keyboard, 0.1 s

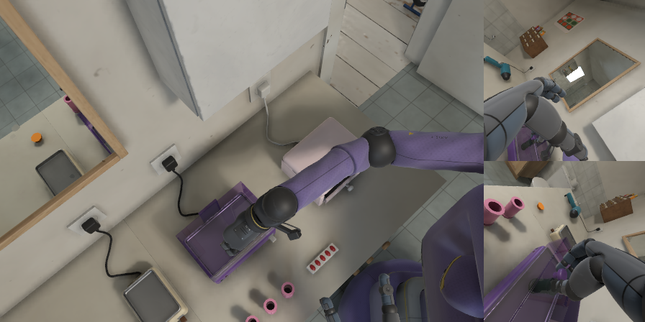R -90 955 235, -23 93 28, -76 1 -65, 9, tips 12 27 105, 26 52 106, 7 52 106. L 129 683 74, -36 -13 92, 93 -1 36, 83, tips 17 11 104, 26 -92 107, 7 -92 107. Camera 2011, -7 91 42, 100 8 0

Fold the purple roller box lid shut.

R> f1 x9
